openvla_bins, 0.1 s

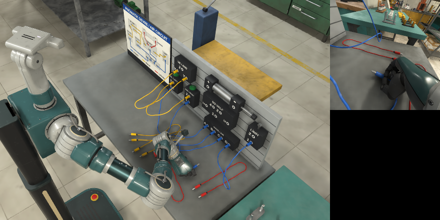R 126 286 1469, 38 46 80, 48 65 -60, 0, tips 17 37 106, 19 53 108, 6 45 63, -10 43 56, -22 42 51. Base. Camera 1277, 0 -67 -74

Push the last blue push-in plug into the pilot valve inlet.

128 128 128 128 128 128 18 128 124 130 127 133 129 128 129 130 128 128 128 128 128 128 128 128 128
